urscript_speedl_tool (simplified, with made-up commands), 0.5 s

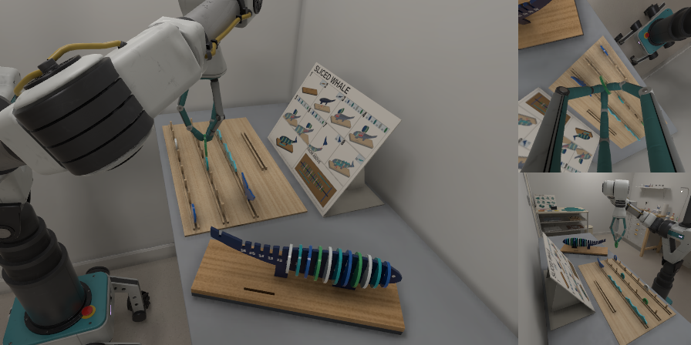R -100 370 644, -2 100 1, -63 -2 78, 1, tips 0 -6 198, 9 5 199, -4 2 199. Base. Camera 1429, 3 59 81, 100 -5 0

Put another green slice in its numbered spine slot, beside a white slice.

speedl(in_tool([0.004, -0.230, -0.005, -0.02, 0.03, 0.30]), a=5)
rq_move(247)
set_thumb([0.000, 0.000, 0.000])
set_index([0.000, 0.000, 0.000])
set_middle([0.000, 0.000, 0.000])
set_base([0.000, 0.000, 0.000])
